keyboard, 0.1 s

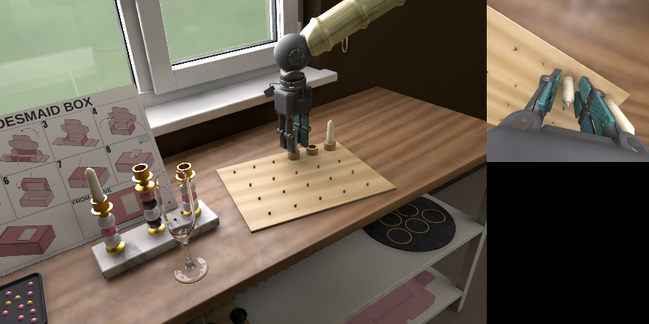R 96 466 876, 1 100 0, 83 0 56, 33. Camera 1286, -4 51 86, 100 8 0

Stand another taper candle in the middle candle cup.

-
